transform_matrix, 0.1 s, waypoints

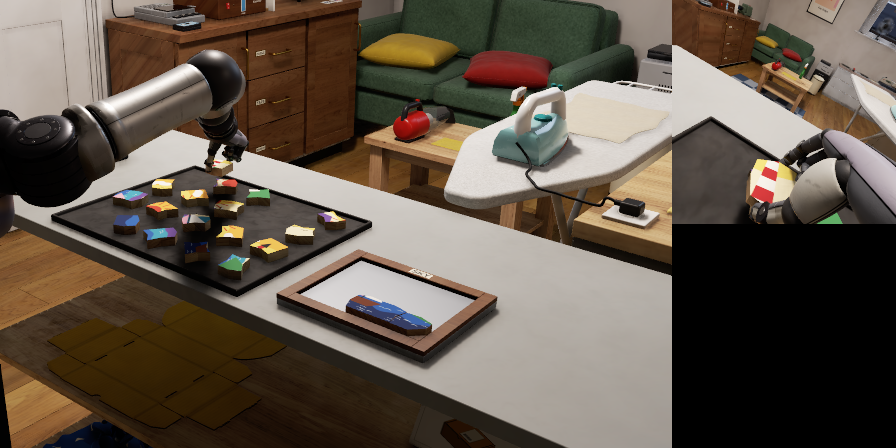R 676 -139 911, 16 37 -91, 93 -37 0, 28, tips 12 9 105, 12 63 105, 5 37 54, -8 34 49. Base. Camera -913 -849 1522, 88 26 -39, 29 -96 3
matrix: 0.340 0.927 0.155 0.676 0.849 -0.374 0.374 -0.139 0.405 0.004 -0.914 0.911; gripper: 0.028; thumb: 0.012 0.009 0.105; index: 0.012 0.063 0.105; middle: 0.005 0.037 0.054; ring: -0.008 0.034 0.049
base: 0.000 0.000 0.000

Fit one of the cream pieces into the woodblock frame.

matrix: 0.327 0.935 0.138 0.614 0.858 -0.355 0.372 -0.232 0.397 -0.003 -0.918 0.919; gripper: 0.013; thumb: 0.013 0.022 0.104; index: 0.014 0.051 0.103
base: 0.000 0.000 0.001
